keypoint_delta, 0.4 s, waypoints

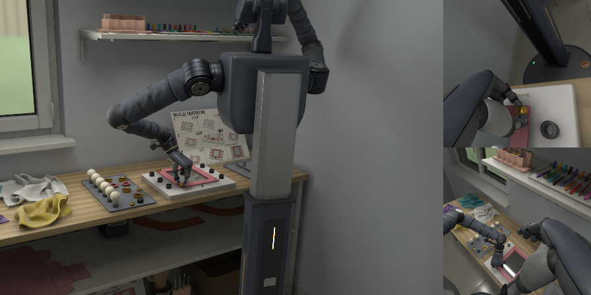R 102 44 1817, -26 87 -42, -85 0 52, 96, tips 15 -12 123, 21 106 124, 4 106 125, -13 107 122, -28 104 102. L -142 691 1779, 0 100 0, -90 0 44, 5, tips 15 -34 125, 16 -61 125, 7 -46 63, -10 -43 56, -22 -42 51. Base. Camera 1503, 1 28 96, 100 -5 0

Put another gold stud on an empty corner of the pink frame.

R500500500500500500501500500t500500500 L500501501496501500504501497t500503500i500497500m500500500r500500500l501500500 B500500499
